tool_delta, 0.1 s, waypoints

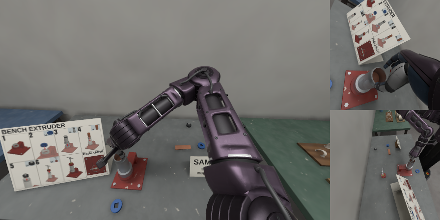R -183 395 246, 0 100 0, -76 0 65, 27, tips 13 12 105, 13 67 106, 5 37 55, -8 34 49, -18 34 44. Base. Camera 616, 0 59 80, 100 0 0

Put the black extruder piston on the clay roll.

R455497501501500512501t500499500i500500500m500500507r500499504l501499503 B500500500
